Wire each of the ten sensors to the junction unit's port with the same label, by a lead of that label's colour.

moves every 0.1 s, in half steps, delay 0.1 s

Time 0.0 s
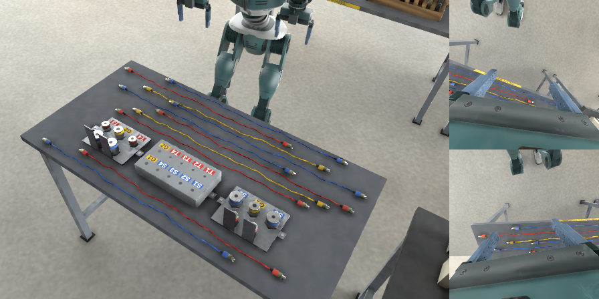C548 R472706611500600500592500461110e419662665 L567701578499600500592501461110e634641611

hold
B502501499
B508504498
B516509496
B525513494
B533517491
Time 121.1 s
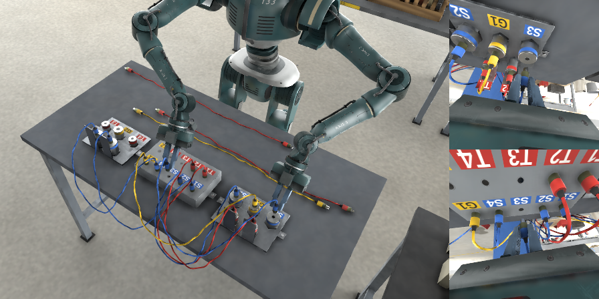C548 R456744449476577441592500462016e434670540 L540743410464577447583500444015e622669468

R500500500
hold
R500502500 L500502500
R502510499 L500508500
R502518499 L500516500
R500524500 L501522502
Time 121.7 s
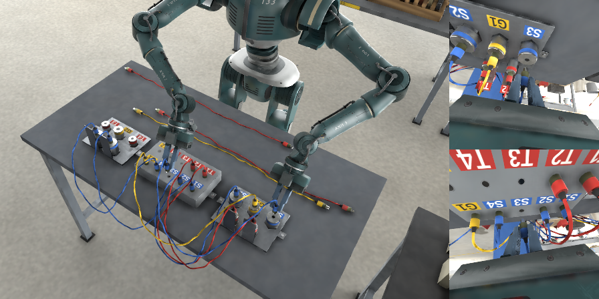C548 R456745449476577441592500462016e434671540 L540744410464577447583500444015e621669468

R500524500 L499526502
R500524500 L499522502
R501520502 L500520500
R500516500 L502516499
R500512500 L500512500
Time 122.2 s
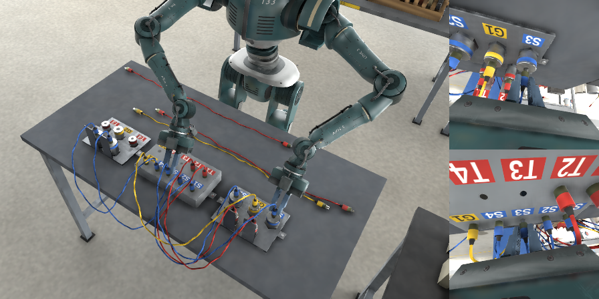C548 R456750449476577441593500462016e436675540 L540750410464577447583500444015e620672467

hold
hold
hold
R498514501 L500514500
R498520501e505502496 L500520500
R498524501 L500526500e490504495
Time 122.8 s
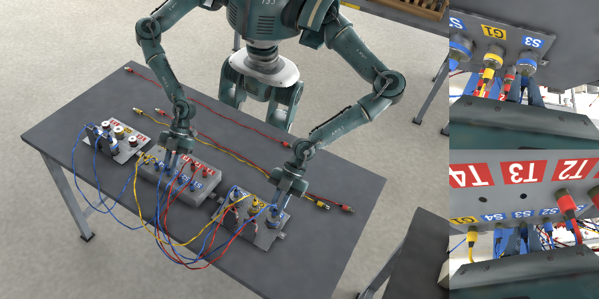C548 R456752449476576440593500462016e436676540 L540751410464576446583500444015e619672467

R498530501 L500530500
R498536501 L500536500
R498536501 L501540502
R499534502
hold
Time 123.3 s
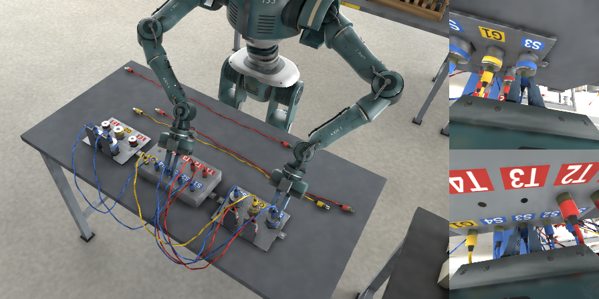C548 R456753449475575439592500462016e437677539 L540752410463574444583500445015e618673467

hold
R501524502 L501524502
R501514502 L501514502
R501504502 L501504502
R499496502 L501496502
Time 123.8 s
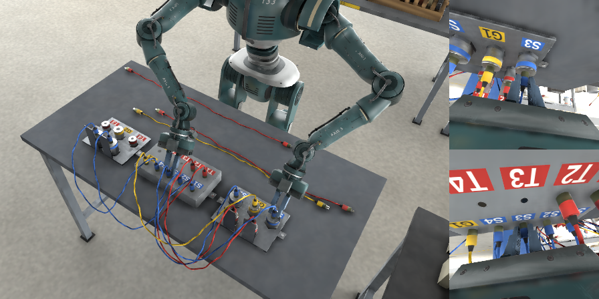C548 R456753448475576439592500462016e437677540 L540752410463576446583500445015e619673467

R499494502 L500494500
hold
R501494502501500502500
hold
hold
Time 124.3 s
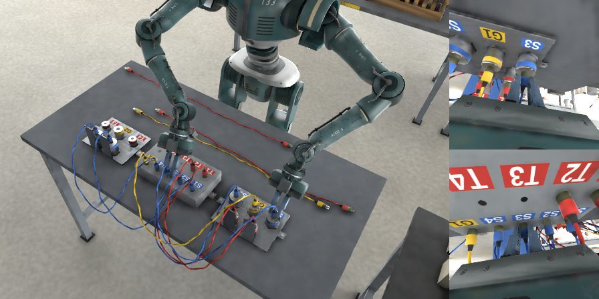C548 R456753448476577441593500462016e436676540 L540752410464577447583500444015e619672467

R499494502500500500510 L501494502498500501511
hold
hold
hold
R500500500 L501502502
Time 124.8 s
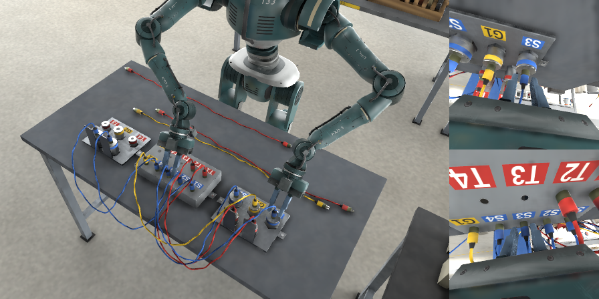C548 R456752449476577441593500462026e436675540 L540751410464576446583500444026e619672467

R505488511502498499500 L505490509504504499500
R511472522506494498500 L514474519505506496500
R515454535510490497500e471454515 L524456532508512491500
R515442544513486496500e468444518 L533448540512518486500
R511444543519484494500e469442522 L532454538517526478500
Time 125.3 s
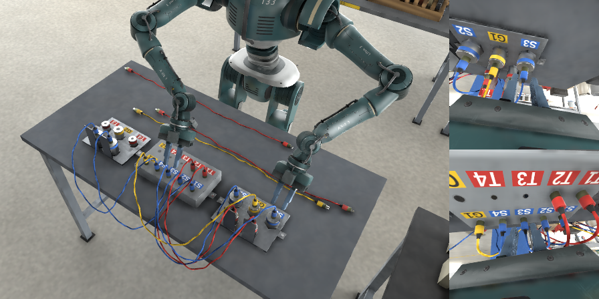C548 R458745454480580444594501467026e433671541 L543745415464580452579499439026e623668469

R503454532522482496500e478450517 L529466529519532473500
R499462523524482495500e486456510 L528476523522534470500
R497464520524482495500e492462507 L529478519522534468500
R496462520522482496500 L529478519522536468500
R494464521522480498500 L529478519522538468500
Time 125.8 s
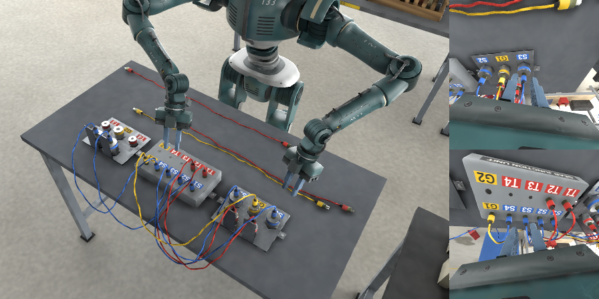C548 R459734462491590458599502483026e427658545 L551736422476594477558495419026e627662471

R494468521524480497500 L529482519521536467500
R494468523524480497500 L528482517521536467500
R488478537527478500500 L527488515517534468500
R479494554530476504500 L527496515512532469500
R470512574534472509500 L525508515505530469500
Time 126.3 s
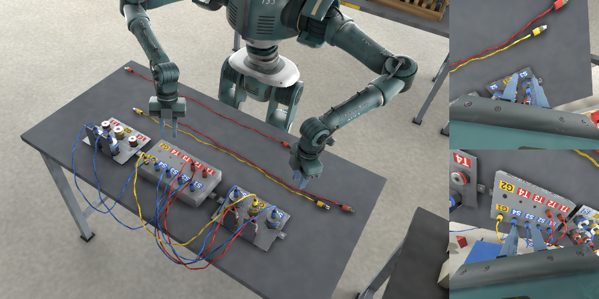C548 R456726469498597478600502502026e426653547 L558732427500600498528498404026e621659466

R466526587538468514500e491490513 L525516513501528468500
R462532595538468516500 L523520514499528469500e475502487
R462530595538468516500 L522520512500526471500e475498487
R460530596538468516500 L522520512500526471500
R458532596541468517500 L522522512500528471500
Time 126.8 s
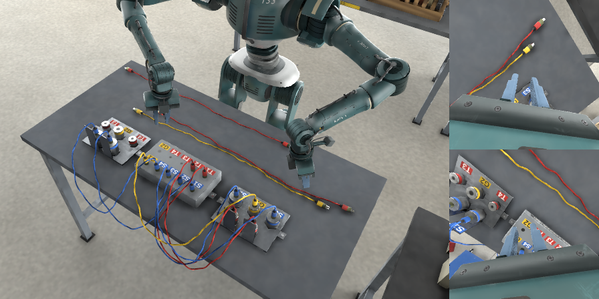C548 R447733493488599508594509532026e423650551 L565736430526596496502495400026e615659463

R459528594541468517500 L520520513498528471500
R459528594538468516500 L520520513498528471500
R459528594538468516500 L522518512499528469500
R457530592538468516500 L520520511499528469500
R458536583537468518500e498530501 L520528511495528470500
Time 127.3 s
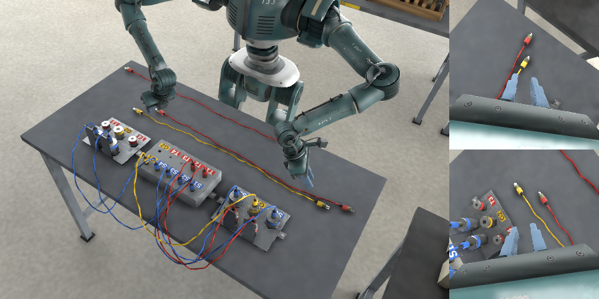C548 R436740517467588535579506561026e421652553 L571741433549586485475497403026e609661460

R458542575533470521500e500542500 L521538508493530471500e486512494
R459552564530470524500e502558499 L519550507489532470500e455526488
R463554551524472524500e508560493 L516554504487530470500
R473546535516478518500e513544488 L511546501489524476500
R482530522510486514500 L507530502494516485500
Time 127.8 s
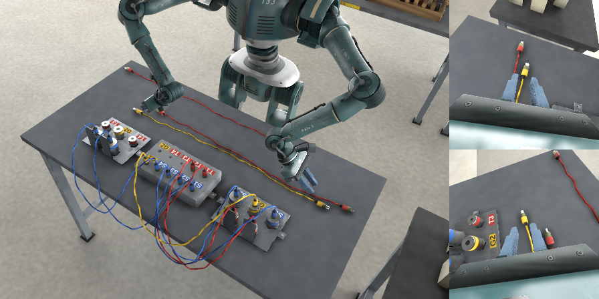C548 R425753534441568544560500580026e421664553 L575753435563568463450499413026e600667458

R491514511506492507500 L504516501496508493500
R497506505
R500502500500500500500 L500502500
hold
hold
